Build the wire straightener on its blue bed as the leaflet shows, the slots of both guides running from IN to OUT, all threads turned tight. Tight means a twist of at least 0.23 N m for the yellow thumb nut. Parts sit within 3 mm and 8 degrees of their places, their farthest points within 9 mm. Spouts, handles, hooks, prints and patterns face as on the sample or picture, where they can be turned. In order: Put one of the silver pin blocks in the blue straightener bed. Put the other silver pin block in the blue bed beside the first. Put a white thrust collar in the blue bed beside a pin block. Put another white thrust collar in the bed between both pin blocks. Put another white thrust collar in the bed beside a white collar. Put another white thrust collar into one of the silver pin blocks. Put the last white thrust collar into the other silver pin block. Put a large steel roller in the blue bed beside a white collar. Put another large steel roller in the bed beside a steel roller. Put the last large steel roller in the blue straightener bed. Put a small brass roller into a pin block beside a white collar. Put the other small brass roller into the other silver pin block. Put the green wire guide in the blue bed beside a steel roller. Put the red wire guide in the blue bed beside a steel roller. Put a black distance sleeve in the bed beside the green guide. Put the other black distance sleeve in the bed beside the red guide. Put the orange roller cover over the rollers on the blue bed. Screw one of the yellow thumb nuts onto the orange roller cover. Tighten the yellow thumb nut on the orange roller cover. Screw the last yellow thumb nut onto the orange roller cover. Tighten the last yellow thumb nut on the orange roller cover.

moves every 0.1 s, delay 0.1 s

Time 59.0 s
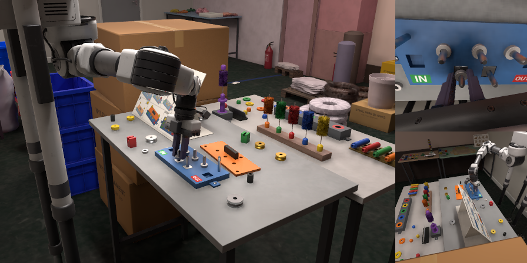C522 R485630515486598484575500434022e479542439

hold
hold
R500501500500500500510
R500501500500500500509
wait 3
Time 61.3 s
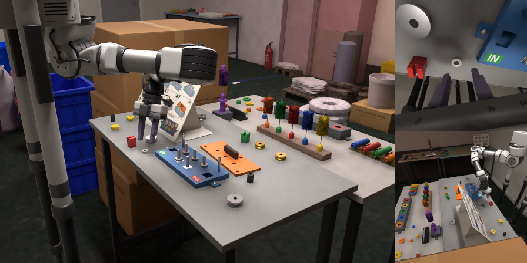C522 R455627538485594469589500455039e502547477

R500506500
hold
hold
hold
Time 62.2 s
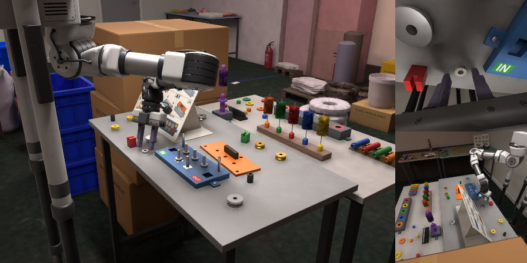C522 R454633538485594469589500455039e502550478

R501505500
R500502500
hold
R500500500500499500471
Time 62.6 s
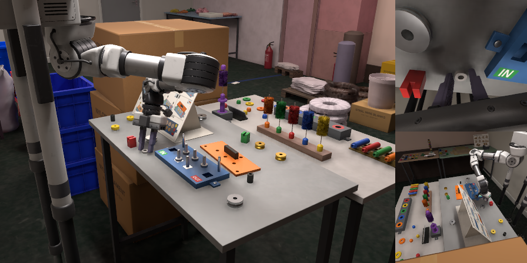C522 R455635538484594469589500455029e502551478

R500500500
R500500500500500500500
hold
R500498500
R501490499
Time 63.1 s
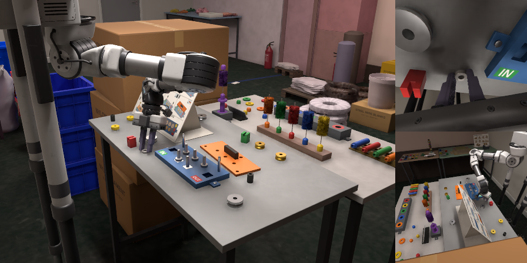C522 R454634538485594469589500455022e502551478

R503481497
R511473490e495481480
R520471482
R529477474
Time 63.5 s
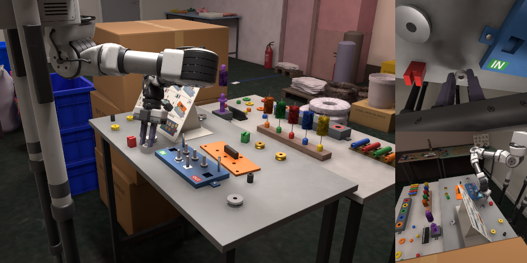C522 R458626535485594469589500455022e499543470

R534485469
R538491467
R539493466e474485459
R539494466
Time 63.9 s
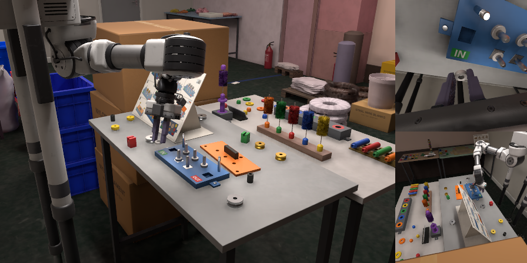C522 R472620522484594469589500455022e489535452

R538494466
R536495468
R532497472
R523502480
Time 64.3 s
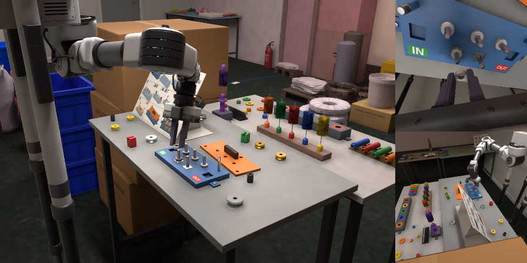C522 R488617508484594469589500455022e479530442

R514505488
R507504495
hold
hold
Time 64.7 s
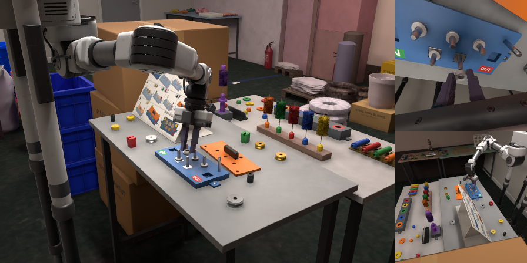C522 R493618504484594469589500455022e478530440

hold
R500505500
R500510500500499500500
R500511500
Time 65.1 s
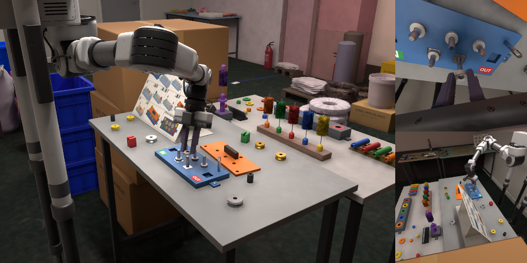C522 R493621503485594469590500455022e479531440

R500511501
R500514501
R500518500
R501518500
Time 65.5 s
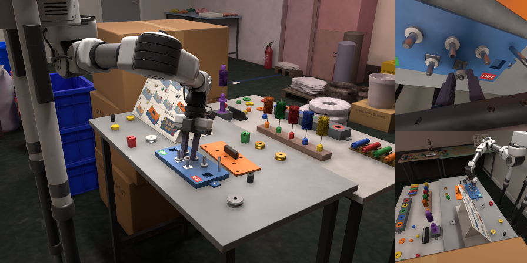C522 R493627504485594469590500456022e480534441

R500515500
R500508500
hold
R500501500
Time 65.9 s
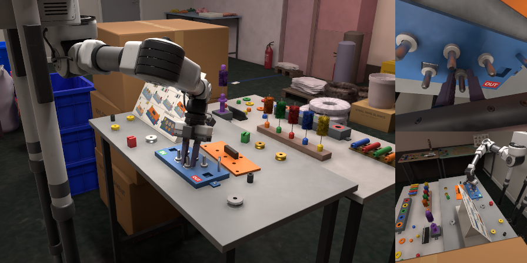C522 R493630504485594469590500456022e481537442

hold
R500501500501500500510
R500501500501500500508e498505498
hold
hold
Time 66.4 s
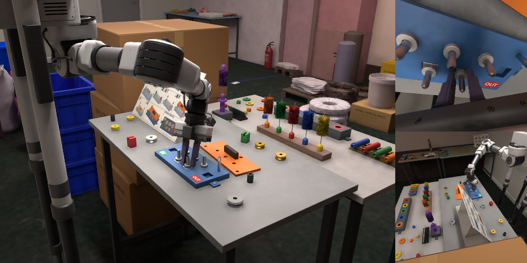C522 R493631504485594469590500456032e480538441

R500499500
R500490500
R499479501
R496471505501499500500
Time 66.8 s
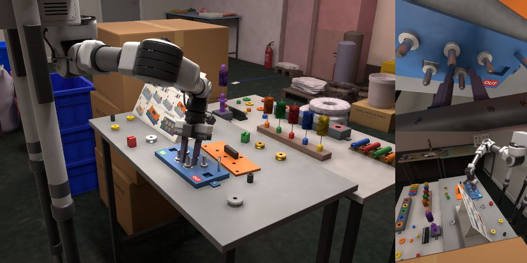C522 R493626504485594469590500456030e480535441

R492469513502496500500
R483480527505492500500
R475494539507488501530
R472502545508486501500
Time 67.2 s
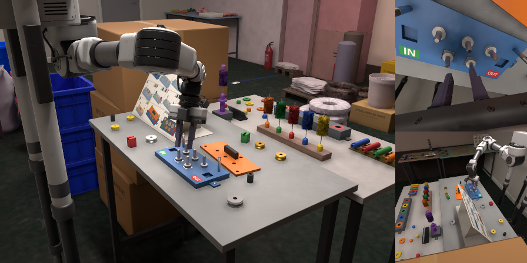C522 R487618514488596474594503466030e482532444

R472503546509486500500e521518523
R471503546509486500500
R471503546509486499500
R471503546508486499500
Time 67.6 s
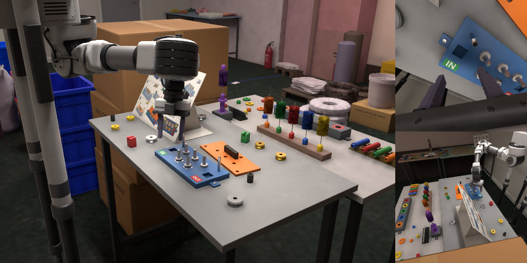C522 R475619534493598484599505487060e492538456

R471503545508486499500
R472503546508485498500
R472504545508486498500
R475509540507487498500
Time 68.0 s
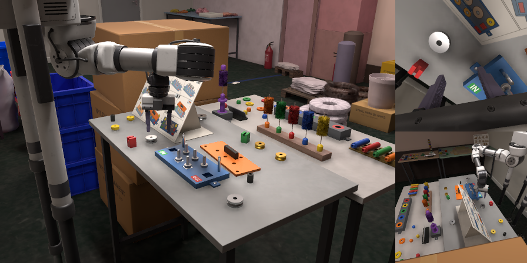C522 R463620553498600494600503508060e501543475

R480515532506490498500e509520537
R488518519504494499500
R495516508
R499510502
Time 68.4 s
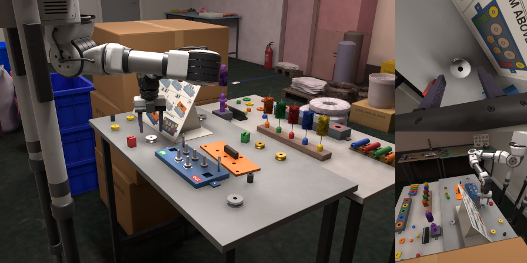C522 R457627562500600500598500518060e504550486

hold
hold
hold
R500506500
R500513500
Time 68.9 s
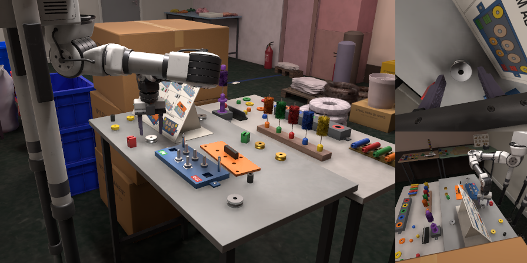C522 R457628563500600500598500518060e504551487

R500516501
R500514500500500500490
R500510500
R500505500
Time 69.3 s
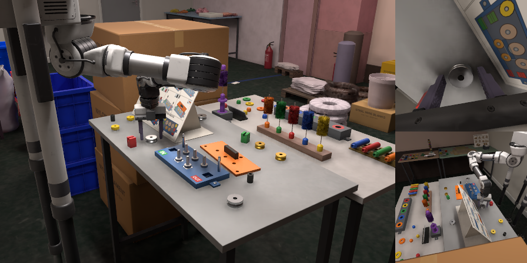C522 R457634563500600500598500518059e504554487

R500502500
hold
hold
R500500500500500500460
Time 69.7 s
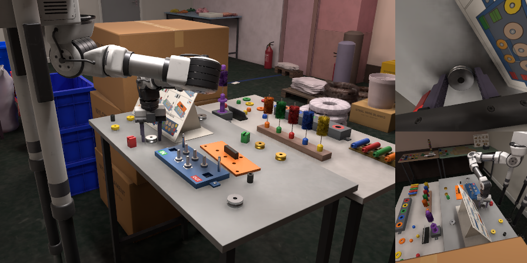C522 R457635563500600500598500518050e504554488

R500500500500500500460
R500500500500500500490
R500500500500500500490
R501498500500500500490
R502490499
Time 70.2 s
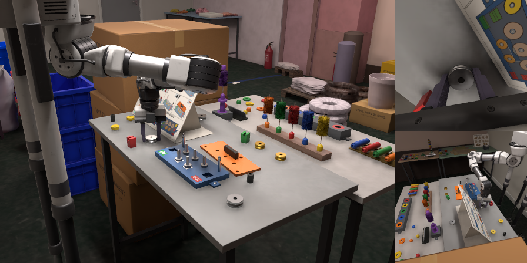C522 R457635563500600500598500518044e504554487

R504480496
R511473487
R520471478
R528474471
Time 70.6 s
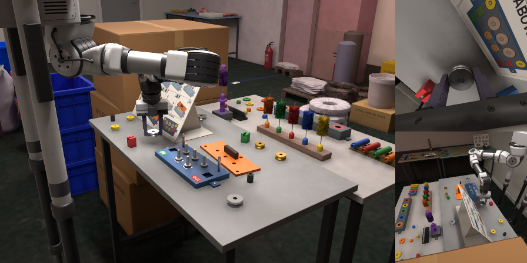C522 R462625558500600500598500518044e502546478

R532478467e480477445
R534481464e474481445
R535482464
R535482464
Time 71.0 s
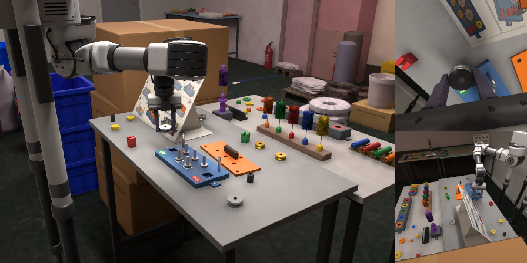C522 R476617543500600500598500518044e491537455

R534484465
R532493467
R528502471
R518510482
